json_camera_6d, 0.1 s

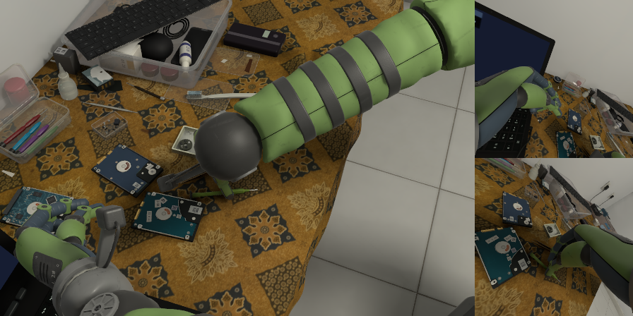R -20 42 847, 17 57 80, -32 -74 60, 14, tips 15 28 147, 22 58 142, 6 56 143. L -181 65 650, 9 -28 96, 100 4 -8, 0, tips 15 -32 146, 22 -51 144, -1 -33 81. Camera 1453, 0 -63 -78
{"right": {"position": [-0.020, 0.042, 0.847], "rotation": [-0.934, 0.354, -0.055, -0.315, -0.738, 0.596], "gripper": 0.014, "thumb": [0.015, 0.028, 0.147], "index": [0.022, 0.058, 0.142], "middle": [0.006, 0.056, 0.143]}, "left": {"position": [-0.181, 0.065, 0.650], "rotation": [0.019, -0.960, -0.279, 0.996, 0.042, -0.078], "gripper": 0.000, "thumb": [0.015, -0.032, 0.146], "index": [0.022, -0.051, 0.144], "middle": [-0.001, -0.033, 0.081]}}

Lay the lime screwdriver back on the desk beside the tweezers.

{"right": {"position": [-0.015, 0.018, 0.823], "rotation": [-0.934, 0.353, -0.056, -0.315, -0.739, 0.596], "gripper": 0.019, "thumb": [0.015, 0.024, 0.147], "index": [0.022, 0.057, 0.143], "middle": [0.006, 0.059, 0.144]}, "left": {"position": [-0.180, 0.065, 0.650], "rotation": [0.019, -0.960, -0.278, 0.996, 0.042, -0.077], "gripper": 0.000, "thumb": [0.015, -0.032, 0.146], "index": [0.022, -0.050, 0.144], "middle": [-0.001, -0.033, 0.081]}}
